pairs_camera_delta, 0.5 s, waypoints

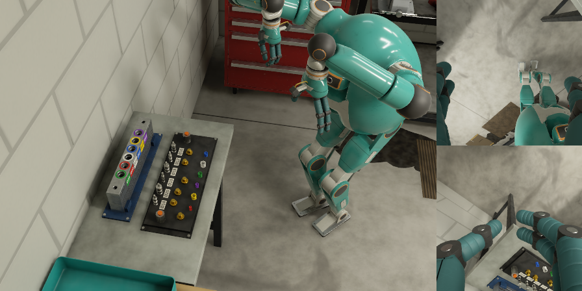R 180 -313 1713, 1 66 75, 50 64 -58, 16, tips 0 -17 146, 12 16 146, -12 16 146. L 267 -96 1391, 0 67 74, -47 -66 59, 126, tips 0 75 145, 12 -74 147, -12 -74 147. Base. Camera 1305, -1 -67 -74

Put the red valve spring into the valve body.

R: position x=+0 y=+0 z=+0 grip=+1 thumb thumb_x=+0 thumb_y=-1 thumb_z=+0 index index_x=+0 index_y=+0 index_z=+0 middle middle_x=+0 middle_y=+0 middle_z=+0 | L: position x=+0 y=+0 z=+0 | base forward=+53 left=+79 turn_left=-5.0
